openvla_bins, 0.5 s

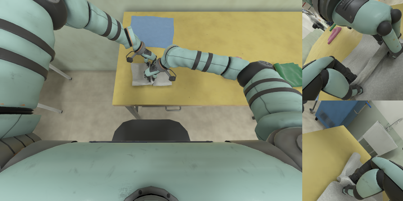R -4 -117 579, -1 32 95, -100 -1 -1, 0, tips 12 29 105, 18 40 105, 4 42 106. L -2 -211 610, 2 32 95, -100 0 2, 0, tips 12 -28 105, 18 -41 105, 3 -41 106. Base. Head 0 63. Camera 1325, 0 -32 -95

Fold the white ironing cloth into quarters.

128 121 108 128 128 128 0 128 128 128 128 128 128 128 128 128 128 122 107 127 128 128 0 128 128 128 128 128 128 128 128 128 128 128 128 128 128
